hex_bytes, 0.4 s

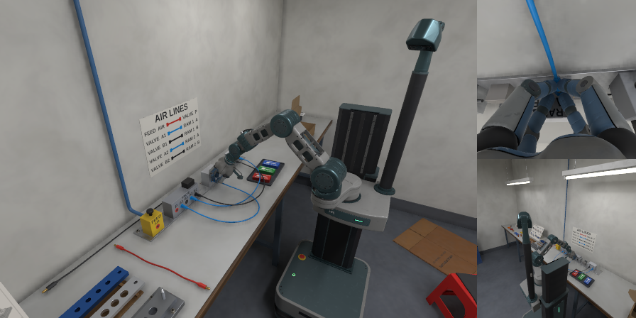R -121 759 1206, -44 84 32, -89 -39 -22, 11, tips 0 -11 161, 15 0 160, 0 18 158, -17 0 158. Base. Camera 822, 0 47 88, 100 1 0

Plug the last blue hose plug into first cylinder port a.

7F4817816800800800FFF800800800800800800800800800800800800800800800
